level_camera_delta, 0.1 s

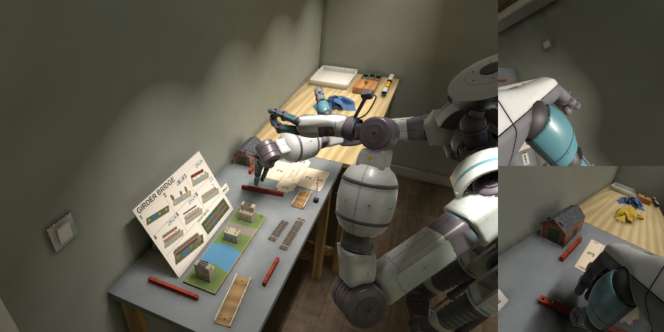R 23 1018 1438, -25 97 3, 33 6 94, 22, tips 21 37 153, 30 79 154, 6 80 155. L 125 450 999, -34 -11 93, 90 -31 29, 119, tips 21 14 152, 30 -130 154, 6 -130 154. Camera 1939, -1 55 84, 100 2 0

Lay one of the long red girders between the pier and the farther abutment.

R500516498500499500499t500500500i500500500m500500500 L500500500t500500500
